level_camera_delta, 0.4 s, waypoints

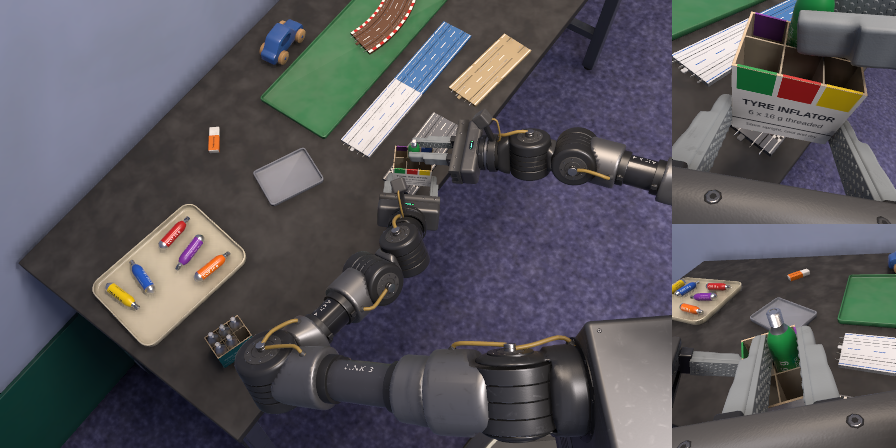R 84 1222 765, -94 25 24, 24 -4 97, 21. L 74 1284 730, 11 44 89, 99 -1 -12, 73. Camera 1393, -5 89 45, 100 6 0

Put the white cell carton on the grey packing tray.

R500499499499500499511 L500500500500500500496
